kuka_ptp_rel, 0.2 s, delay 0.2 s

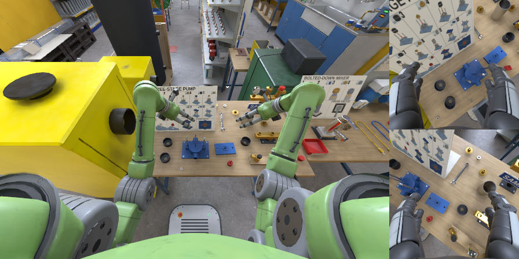R joints 24 -23 96 51 77 -135 93, 530 -280 265, 41 29 -87, 58 -81 0, 126, tips 18 -74 147, 18 74 147, -18 74 147, -18 -74 147. L joints -8 -24 86 70 62 -132 118, 529 78 264, 41 -29 -87, -58 -82 0, 126, tips 18 74 147, 18 -74 147, -18 -74 147, -18 74 147. Torso joints 781. Base. Head 0 55. Camera 105 -1 757, 57 0 -82, 0 -100 0

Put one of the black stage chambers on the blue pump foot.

R: PTP_REL {A1 0.01, A2 -0.07, A3 0.05, A4 0.04, A5 0.02, A6 -0.02, A7 0.02}
L: PTP_REL {A1 0.87, A2 -3.99, A3 -4.87, A4 7.29, A5 -6.45, A6 6.93, A7 -1.98}
L: GRIP(121.2)
L: SET_thumb({thumb_x 0.0, thumb_y -8.0, thumb_z 0.0})
L: SET_index({index_x 0.0, index_y 8.1, index_z 0.0})
L: SET_middle({middle_x 0.0, middle_y 8.0, middle_z 0.0})
L: SET_ring({ring_x 0.0, ring_y -8.1, ring_z 0.0})
